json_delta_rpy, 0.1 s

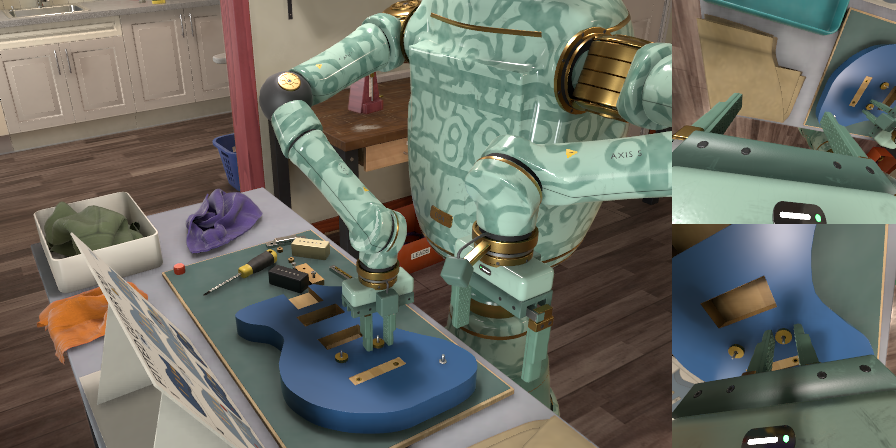R 317 50 65, 0 0 -100, -99 14 0, 28. L 354 352 264, 0 -1 -100, -1 -100 1, 110. Base. Camera 818 800 733, -44 -78 -44, -86 51 -3

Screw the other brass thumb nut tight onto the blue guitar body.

{}
